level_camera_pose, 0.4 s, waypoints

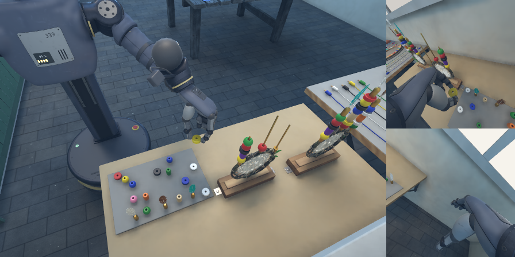R -515 327 170, 0 100 0, 41 0 -91, 96, tips 15 -12 123, 21 106 124, 4 106 125, -13 107 122, -28 104 102. L 18 433 326, -10 94 -32, -95 0 30, 11, tips 15 -27 125, 15 -64 125, 7 -43 68, -10 -41 60, -21 -40 54. Base. Camera 1362, 1 77 64, 100 -2 0
R371582292500600500541500409096t500500500i500500500m500500500r500500500l500500500 L504608332490594468405500530011t500500500i500500500m500500500r500500500l500500500 B500500500

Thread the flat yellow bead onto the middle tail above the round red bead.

L525592333493594466402501522000t501495499i501505499l501500500
